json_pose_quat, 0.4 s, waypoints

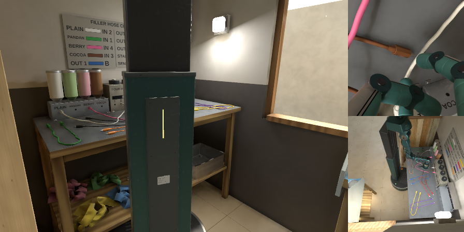R 403 49 54, 7 42 -91, 14 90 42, 35, tips 0 29 107, 20 12 153, -21 12 152. Base. Camera -789 169 298, 92 -31 -25, -32 -95 1
{"arm": {"position": [0.403, 0.049, 0.054], "rotation": [0.018, 0.073, 0.974, 0.215], "gripper": 0.035, "thumb": [0.000, 0.029, 0.107], "index": [0.020, 0.012, 0.153], "middle": [-0.021, 0.012, 0.152]}, "base": [0.000, 0.000, 0.000]}

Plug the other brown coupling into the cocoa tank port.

{"arm": {"position": [0.400, 0.041, 0.012], "rotation": [0.016, 0.082, 0.973, 0.216], "index": [0.021, 0.012, 0.152], "middle": [-0.021, 0.012, 0.153]}}
